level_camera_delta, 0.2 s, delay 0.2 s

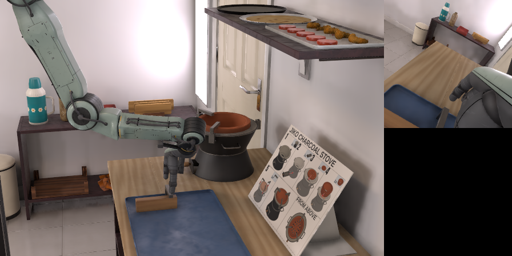R -77 770 1647, -17 98 -4, -22 0 98, 67, tips 20 -2 149, 19 114 150, 8 52 89, -13 48 80. Base. Camera 860, 0 33 94, 100 0 0

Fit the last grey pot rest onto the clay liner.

R500528501500501500500t500500500i500500500m500500500r500500500 B500500500
